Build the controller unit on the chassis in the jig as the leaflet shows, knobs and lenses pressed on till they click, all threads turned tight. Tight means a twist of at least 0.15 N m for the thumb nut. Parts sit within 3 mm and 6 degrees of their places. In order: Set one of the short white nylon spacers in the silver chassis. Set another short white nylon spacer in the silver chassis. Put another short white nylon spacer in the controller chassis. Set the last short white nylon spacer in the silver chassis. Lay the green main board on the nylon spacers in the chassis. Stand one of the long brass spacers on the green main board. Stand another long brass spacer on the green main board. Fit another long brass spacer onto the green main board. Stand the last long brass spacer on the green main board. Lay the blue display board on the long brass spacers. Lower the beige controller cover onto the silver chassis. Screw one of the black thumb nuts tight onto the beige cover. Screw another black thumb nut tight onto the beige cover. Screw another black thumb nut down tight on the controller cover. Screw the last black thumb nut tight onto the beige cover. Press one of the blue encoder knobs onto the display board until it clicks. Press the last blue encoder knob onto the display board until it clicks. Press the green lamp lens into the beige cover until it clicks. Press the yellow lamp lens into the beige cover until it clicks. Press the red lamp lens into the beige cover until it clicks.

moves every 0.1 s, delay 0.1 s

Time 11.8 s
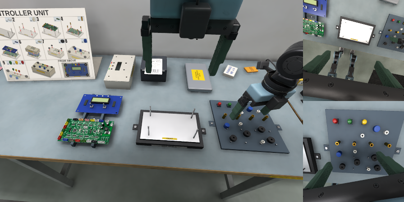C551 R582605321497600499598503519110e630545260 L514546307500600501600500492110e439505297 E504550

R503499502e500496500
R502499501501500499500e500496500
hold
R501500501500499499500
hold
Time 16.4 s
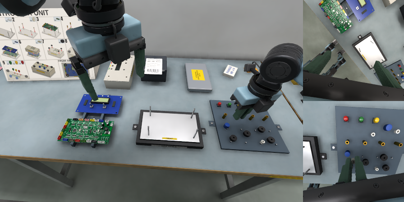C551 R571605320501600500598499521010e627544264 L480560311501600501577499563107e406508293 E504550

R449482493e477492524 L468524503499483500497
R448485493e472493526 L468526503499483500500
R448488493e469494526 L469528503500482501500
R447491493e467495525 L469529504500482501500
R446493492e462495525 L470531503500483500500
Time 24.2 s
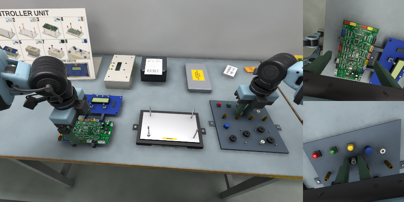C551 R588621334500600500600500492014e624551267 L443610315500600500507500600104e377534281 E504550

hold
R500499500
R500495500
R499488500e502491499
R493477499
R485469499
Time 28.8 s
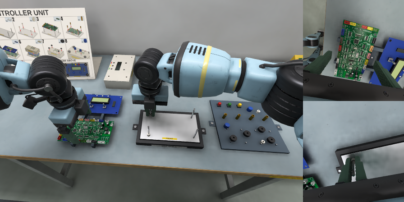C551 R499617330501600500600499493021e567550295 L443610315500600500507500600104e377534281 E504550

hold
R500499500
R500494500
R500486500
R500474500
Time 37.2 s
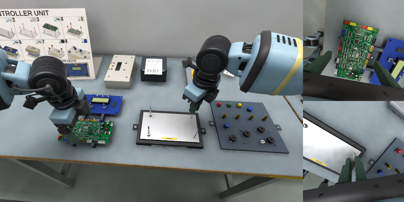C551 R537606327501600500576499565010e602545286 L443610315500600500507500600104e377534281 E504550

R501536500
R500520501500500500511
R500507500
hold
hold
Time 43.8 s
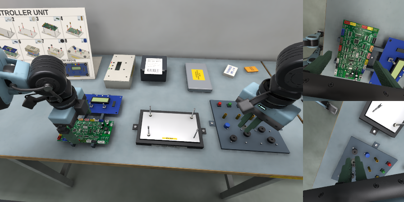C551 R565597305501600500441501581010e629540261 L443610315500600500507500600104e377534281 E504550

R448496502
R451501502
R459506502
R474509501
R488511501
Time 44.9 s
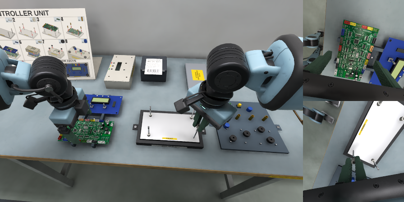C551 R535600307501600500441501581010e608541282 L443610315500600500507500600104e377534281 E504550

R501506500
R501506500
R500506500
R500505500
R500503500
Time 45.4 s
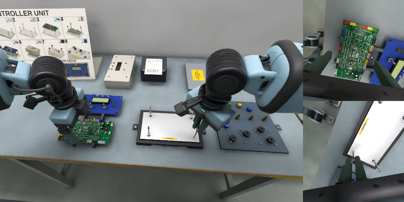C551 R536603307501600500441501581010e608543281 L443610315500600500507500600104e377534281 E504550

hold
hold
R500507500 L502505500501501500500
R500514500 L504510500
R500522500e498508501 L503516500
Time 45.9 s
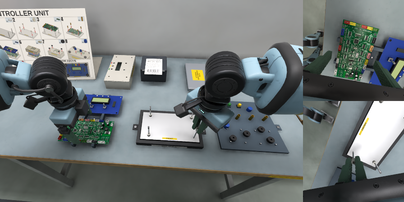C551 R536605307501600500441501581010e608544281 L443611315500600500507500600104e377534282 E504550

R500526500 L501518500
R500523500 L500513500
R500516500 L500507500
R500508500
L500501500
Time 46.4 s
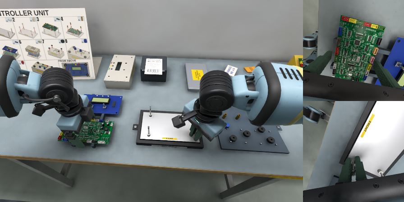C551 R536616307501600500441501581010e608549281 L444618315500600501508499600104e378537283 E504550

hold
R500500500500500500511 L500500500500500500479
hold
hold
hold
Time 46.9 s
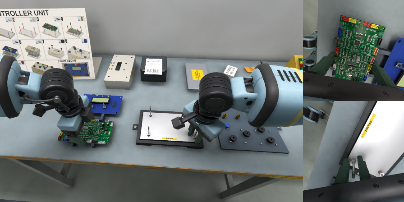C551 R536617307501600500441501581021e608550281 L444618315500600501508499600089e378538283 E504550

R500499500 L500499500
R500494500 L500493500500500500492
R500487500 L502486500
R500476500 L509475501
R500467500 L519467502e511482508
R503468502500502500500 L533468503e521481517
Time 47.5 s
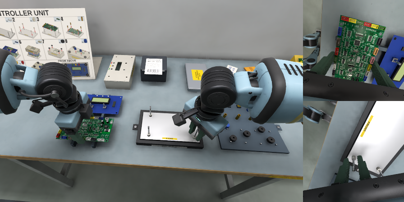C551 R536611307501600500441501581021e608547281 L446612315501600501508499600088e379535283 E504550

R507475505500504500500e501493499 L543473503e531484522
R519484513500508500500e510490493 L549479503500500500500e536487525
R531491521500512500500e516489488 L551483504e541488524
R538499525500514500500 L552487503e544491522
R541506527500514500500 L553490503e547494520
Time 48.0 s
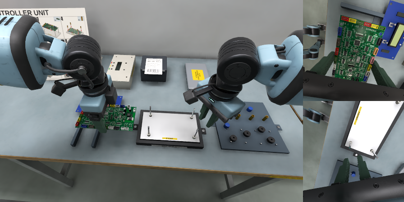C551 R546599314501600500454501589021e615540277 L471597317500600501508499600088e402526297 E504550

R541511528500513500500 L554492504e548495517
R539515527500513500500 L553495504
R534520523500513500500 L553498503
R527522518501511500500 L552500503
R517518511501507499500 L549504503
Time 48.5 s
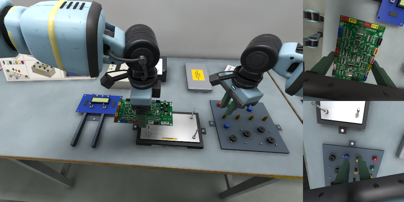C551 R565605327500600499475501597021e619544272 L498594318500600500508500600088e424525303 E504550

R507513505500503499500 L542508503
R501507502 L526511502
L512511501
L503507500
hold
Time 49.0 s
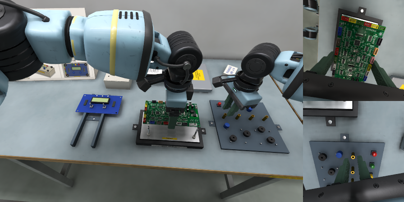C551 R570612330501600499482501598021e619547272 L517599319500600500508500600088e442529305 E504550

hold
hold
L500503500
L499506500
L499507500
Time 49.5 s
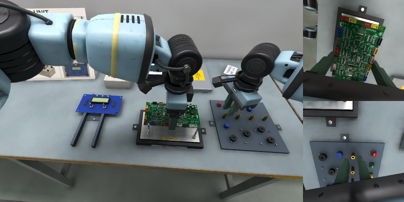C551 R569612330501600500482501598021e620547272 L517600319501600500508500600088e442530305 E504550

L500507500
L500506500
L500505500
L500503500
hold
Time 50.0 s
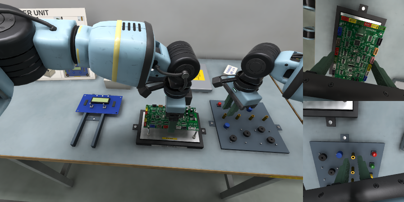C551 R569612330501600500482501598021e620547272 L517604319501600501508499600088e442532305 E504550

hold
L500503499e502499500
L500505499e502500500
L500506499e501501500
L500506500
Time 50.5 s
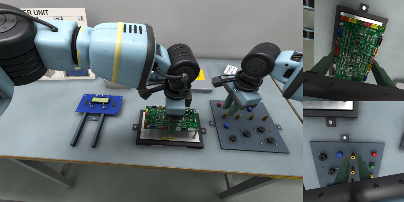C551 R569611330501600500482501598021e620547272 L517605318501600501508499600088e443532305 E504550

hold
L500502500
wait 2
L500499500500500502500
L500497500
L500498500500500502500
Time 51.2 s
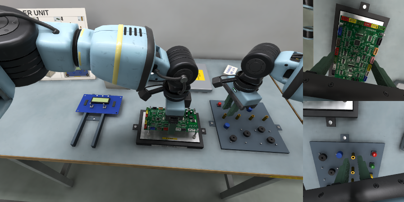C551 R569612330501600499482501598021e620547272 L517606319501600500508500600088e443533305 E504550

hold
L500500500
L500500501500499500500
hold
L500500499
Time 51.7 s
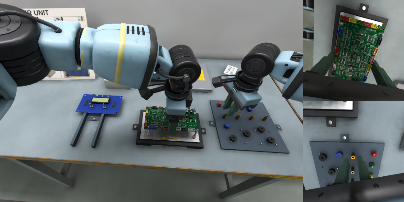C551 R569612330501600500482501598021e620547272 L517606319499600500507500600088e444532305 E504550

L500500499500501500500
hold
hold
L501501500500499500500
hold
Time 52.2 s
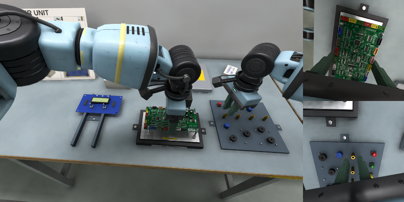C551 R569612330501600500482501598021e620547272 L517606318499600500508500600088e444532305 E504550

hold
hold
L500500500
L500501500
L500502500
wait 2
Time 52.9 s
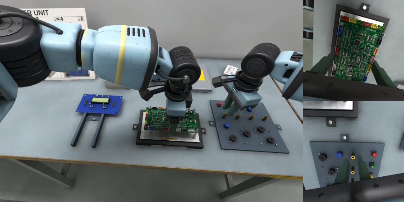C551 R569612330501600499482501598021e620547272 L517607319499600500507500600088e444533305 E504550

hold
R500504499 L500504500500501500500
R500509499501501500500 L500508500
R500512499 L499512500
R500511500500500500500 L499514500
R500508500 L500514500
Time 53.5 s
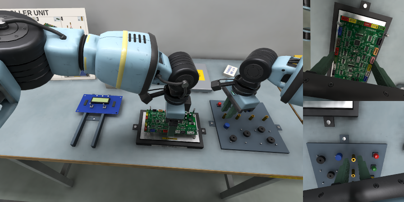C551 R569615329501600500482500598021e620548272 L517611319499600500508500600088e444535305 E504550

R500504500 L500510500
R500502500 L500505500
hold
hold
R500499500500500500479 L500500500499501500514
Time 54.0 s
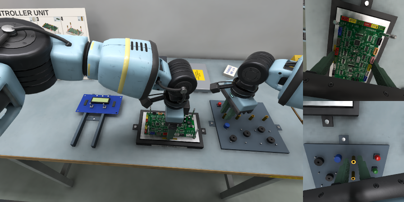C551 R569617329501600500482500598021e619549272 L517615319499600500508500600088e445537305 E504550

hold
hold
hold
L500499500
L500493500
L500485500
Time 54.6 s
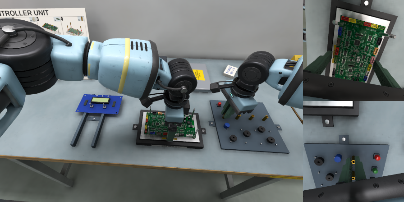C551 R569617329501600500482500598009e619549272 L517615319499600499509501600102e445538305 E504550

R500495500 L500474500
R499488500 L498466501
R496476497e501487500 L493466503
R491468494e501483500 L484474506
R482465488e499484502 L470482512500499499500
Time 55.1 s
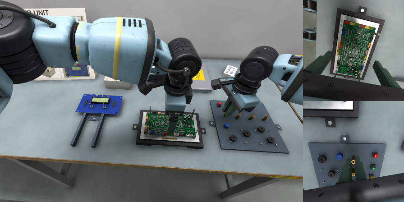C551 R569612329501600500482500598009e620546272 L515600319499600500509500600102e442530305 E504550

R473468482e496486504 L457491517e461492498
R466472478e492487507 L450496519500500500500
R463478476e488489510 L450499519500501500503
R462485474e487493511 L450503519
R461489473499500501500e485494512 L450504520
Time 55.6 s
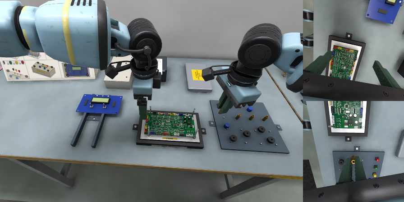C551 R552594318502600501482500598009e615538276 L490595329500600500509500600105e417527302 E504550

R464497475e483498513 L450506520
R469504479e484500512 L451508519
R481508487 L451511519
R492509495 L451513519
R498507499 L456516517500500500500
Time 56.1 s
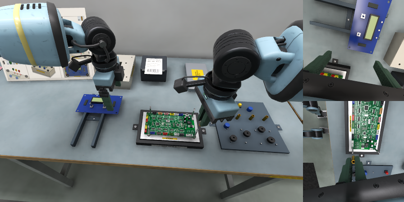C551 R536594307501600500482500598009e609537281 L466599339500600500509500600105e402530298 E504550

L464518514
R500500500 L476517509
L489514504
L496508501
hold
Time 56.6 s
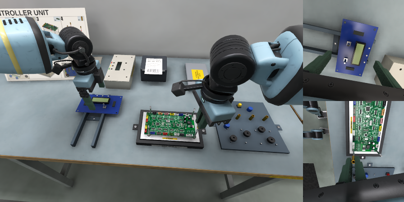C551 R536596307501600500482500598009e609538281 L449607346500600500509500600105e394535294 E504550

hold
hold
R500502500
R500505500
R500507500
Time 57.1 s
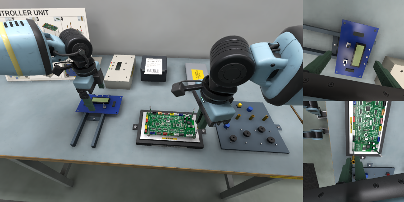C551 R536596307501600500482500598009e609539281 L449608346500600500509500600105e394536294 E504550

R500507500
R500506500
R500505500
hold
hold
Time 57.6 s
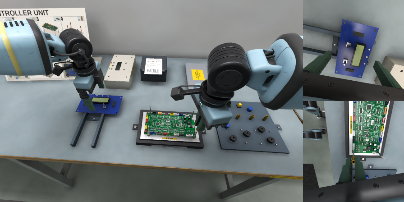C551 R536600307501600500482500598009e608540281 L449608346500600500509500600105e394536294 E504550

hold
R500505500
R501510500
R501517500
R500522500
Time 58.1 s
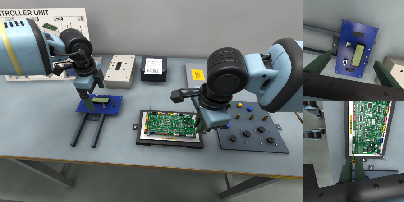C551 R536603307501600500482500598009e609542281 L449608346500600500509500600105e394536294 E504550

R500519500
R500513500500500500513
R500506500
R500502500
hold
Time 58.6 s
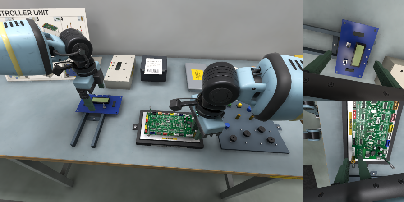C551 R536610307501600500482500598022e608546281 L449608346500600500509500600105e394536294 E504550

R500499500
R500494500
R500487500
R501479501e500486500
R504475502500501500500
R516479507500504500500
